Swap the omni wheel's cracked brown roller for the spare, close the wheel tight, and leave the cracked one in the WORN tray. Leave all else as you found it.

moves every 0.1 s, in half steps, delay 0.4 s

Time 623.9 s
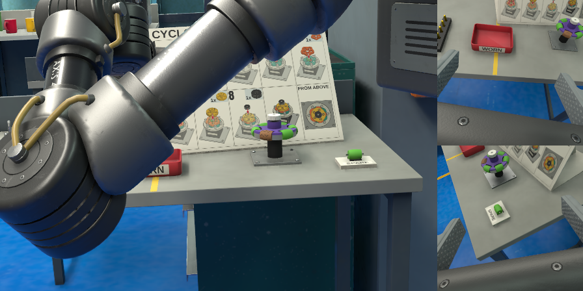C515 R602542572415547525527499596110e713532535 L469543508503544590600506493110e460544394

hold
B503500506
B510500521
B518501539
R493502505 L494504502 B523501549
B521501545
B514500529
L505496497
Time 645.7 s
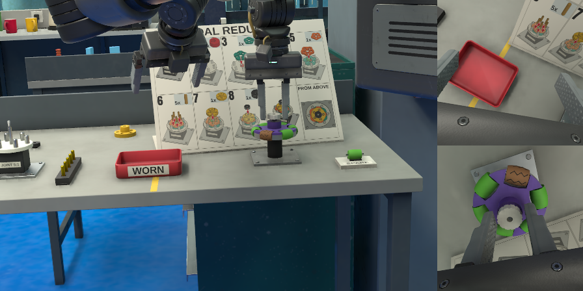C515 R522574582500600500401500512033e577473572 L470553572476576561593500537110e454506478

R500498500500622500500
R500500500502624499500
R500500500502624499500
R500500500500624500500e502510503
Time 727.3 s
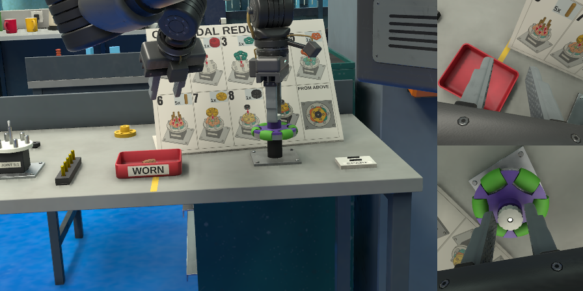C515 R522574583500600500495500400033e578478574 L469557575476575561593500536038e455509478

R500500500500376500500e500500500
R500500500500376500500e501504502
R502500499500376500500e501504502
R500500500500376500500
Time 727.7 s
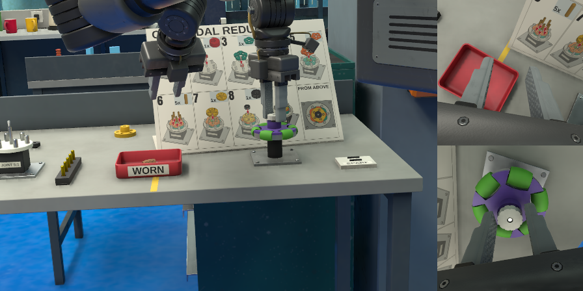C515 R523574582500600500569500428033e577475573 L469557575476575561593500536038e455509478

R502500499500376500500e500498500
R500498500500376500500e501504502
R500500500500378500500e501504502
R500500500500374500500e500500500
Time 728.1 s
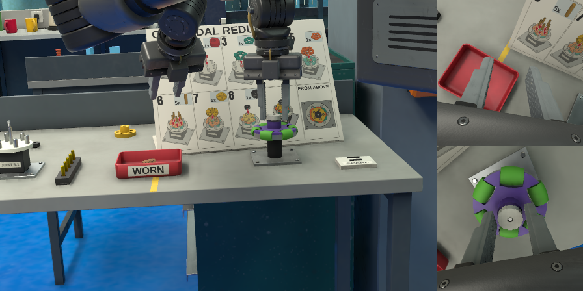C515 R523574582500600500600500500033e577475573 L469557575476575561593500536038e455509478

R500500500500376500500e499496498
R500500500500376500500e500500500
R500500500500378500500e500502500
R500500500500376500500e500500500
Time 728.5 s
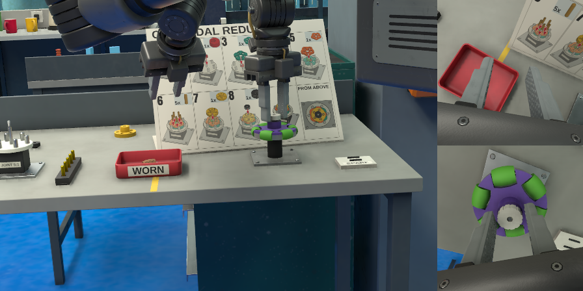C515 R523574583500600500568500573033e577475573 L469557575476575561593500536038e455509478

R500500500500374500500e500500500
R500498500500384500500e500498500
R502500499500422500500
R502498499500462500500
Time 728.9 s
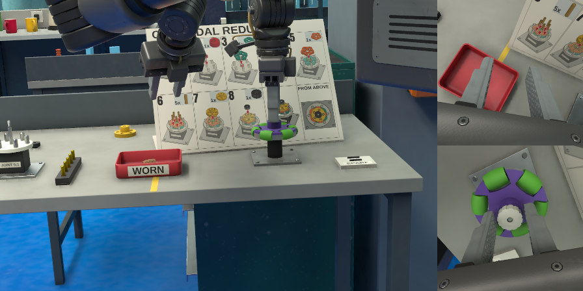C515 R523574583500600500494500600033e577475573 L469557575476575561593500536038e455509478

R500500500
hold
hold
R502500499500502500484
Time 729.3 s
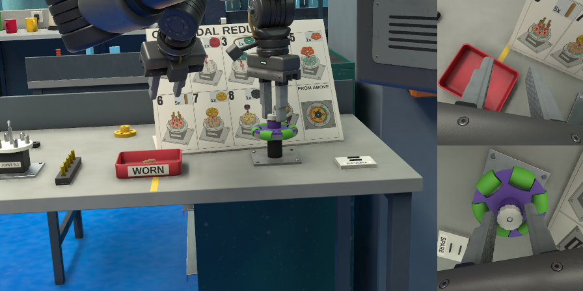C515 R523574582500600500435500576033e577474573 L469557575476575561593500536038e455509478

hold
hold
hold
R500500500500516500500
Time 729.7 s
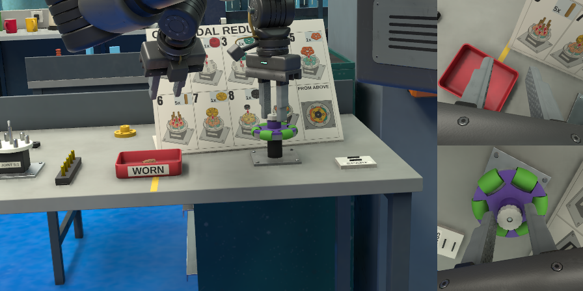C515 R523574583500600500434500575033e577474572 L469557575476575561593500536038e455509478

R500500500500546500500
R500500500500570500500
R500500500500582500500
R500500500500584500500
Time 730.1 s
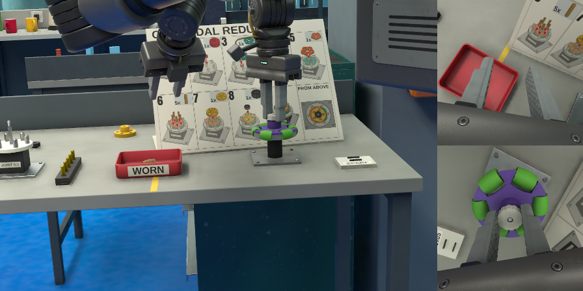C515 R523574582500600500434500575025e577475573 L469557575476575561593500536038e455509478

R500500500500584500500
R500500500500582500500
R500500500500582500500
R500500500500584500500
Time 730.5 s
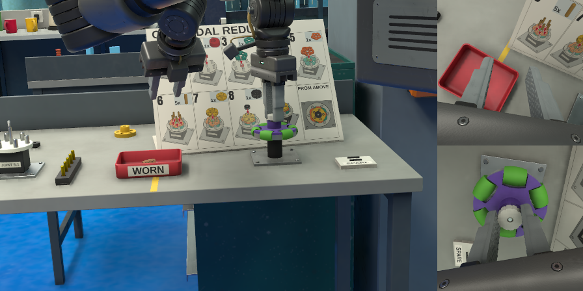C515 R523574582500600500473500596025e578478574 L469557575476575561593500536038e455509478

R500500500500584500500
R500500500500584500500e502512503
R500500500500584500500e500502500
R502500499500574500500
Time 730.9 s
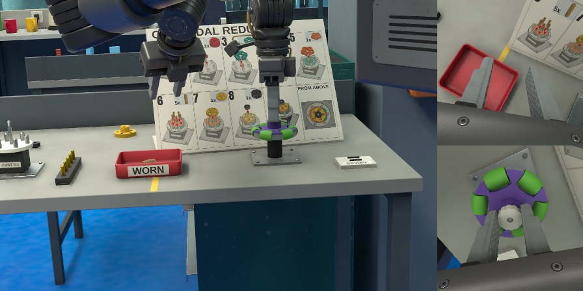C515 R523574583500600500527500596025e579482575 L469557575476575561593500536038e455509478

R502500499500556500500
R500500500500478500500
hold
hold
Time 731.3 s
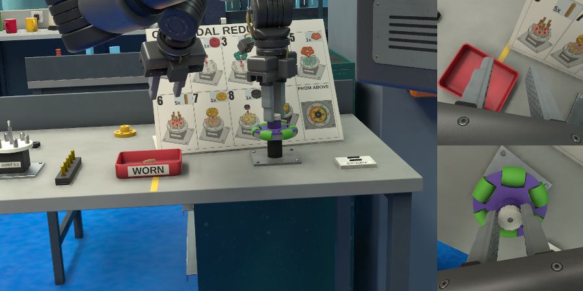C515 R523574583500600500573500569025e579483575 L469557575476575561593500536038e455509478

hold
hold
R500500500500498500522
hold
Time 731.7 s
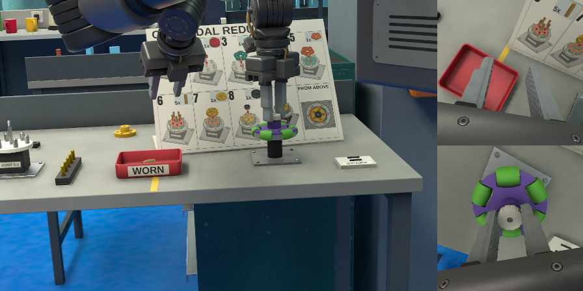C515 R523574583500600500571500571025e579483575 L469557575476575561593500536038e455509478

hold
hold
hold
hold
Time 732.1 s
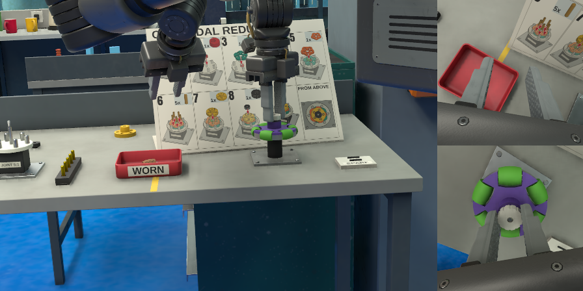C515 R523574583500600500570500571036e579483575 L469557575476575561593500536038e455509478

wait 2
R500492500
R500478500
R500460500503498505500
R500442497510492518500
R507428485515488528500
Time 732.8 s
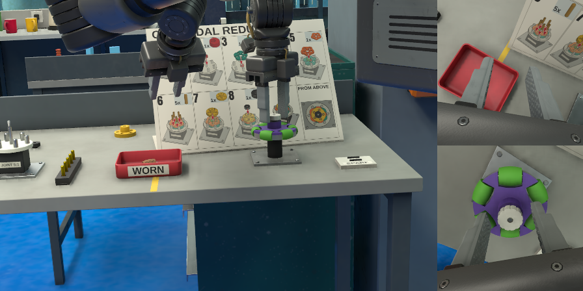C515 R523574583500600500570500572047e579483575 L469557575476575561593500536038e455509478

R517422466519486533500
R529430448520484535500
R532450438520484535500
R532472438515486528500
